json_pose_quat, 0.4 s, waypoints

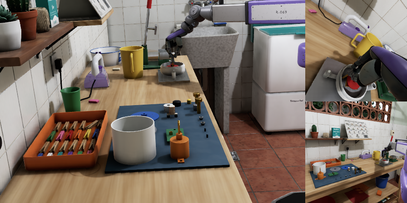R 354 -665 123, 7 -1 -100, 72 -69 6, 5, tips 14 37 122, 23 59 122, 6 55 123, -8 28 64, -17 31 57. Base. Camera 1371 894 513, -47 -82 -32, -86 51 -6
{"arm": {"position": [0.354, -0.665, 0.123], "rotation": [0.018, 0.920, 0.391, 0.031], "gripper": 0.005, "thumb": [0.014, 0.037, 0.122], "index": [0.023, 0.059, 0.122], "middle": [0.006, 0.055, 0.123], "ring": [-0.008, 0.028, 0.064], "little": [-0.017, 0.031, 0.057]}, "base": [0.000, 0.000, 0.000]}

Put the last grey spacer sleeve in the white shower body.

{"arm": {"position": [0.354, -0.666, 0.083], "gripper": 0.000, "thumb": [0.014, 0.046, 0.118], "index": [0.023, 0.057, 0.122], "middle": [0.005, 0.047, 0.119], "ring": [-0.008, 0.028, 0.063], "little": [-0.016, 0.031, 0.058]}}
